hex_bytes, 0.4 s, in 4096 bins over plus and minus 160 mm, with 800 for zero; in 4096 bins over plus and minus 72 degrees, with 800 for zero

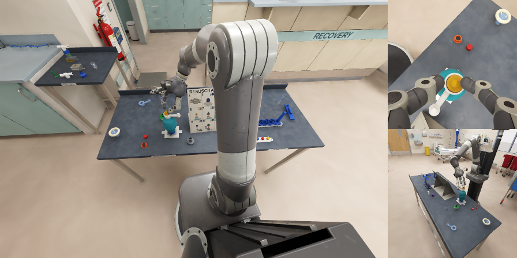R -146 526 502, -46 84 -30, -64 -7 77, 23, tips 0 -24 176, 30 124 157, 0 23 178, -30 125 157. Base. Camera 782, 0 82 57, 100 0 0

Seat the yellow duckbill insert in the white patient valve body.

79B75C890800800800D80800800800800800800800800800800800800800800800
